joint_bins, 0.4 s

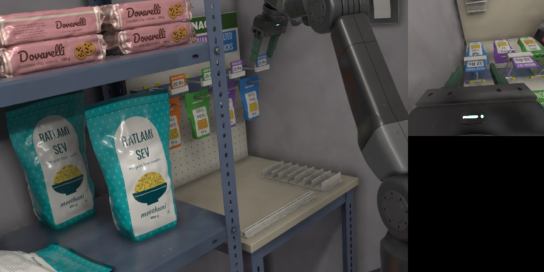R joints 5 42 27 10 89 -24, 749 -83 369, 37 14 -92, -35 94 0, 64. Torso joints 332. Base. Camera -539 658 547, 89 -36 -27, -40 -91 -10

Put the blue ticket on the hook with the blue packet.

123 91 167 128 119 132 198 128 128 128 128
